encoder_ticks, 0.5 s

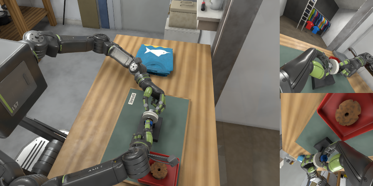R joints 77 19 -63 55 -65 77 -69, 591 26 93, -14 99 0, 3 1 -100, 20, tips 15 31 123, 24 67 125, 6 66 124, -10 43 55, -22 42 50. L joints 59 49 -63 91 119 -20 29, 590 96 94, 2 -97 -25, -100 0 -6, 15, tips 16 -33 123, 24 -63 125, 6 -62 125, -10 -43 56, -22 -42 51. Torso joints 241. Base. Camera 664 -398 742, -16 65 -74, 97 25 1
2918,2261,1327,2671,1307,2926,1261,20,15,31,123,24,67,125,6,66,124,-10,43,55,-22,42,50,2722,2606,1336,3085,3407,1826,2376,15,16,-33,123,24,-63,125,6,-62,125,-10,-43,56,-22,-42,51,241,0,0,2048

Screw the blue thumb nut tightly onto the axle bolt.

2889,2320,1327,2817,1211,2787,1162,26,15,28,123,24,70,125,6,69,125,-11,43,55,-22,42,51,2869,2610,1197,3051,3385,1724,2650,0,16,-48,118,22,-54,123,6,-54,121,-10,-43,56,-21,-41,51,241,0,0,2048
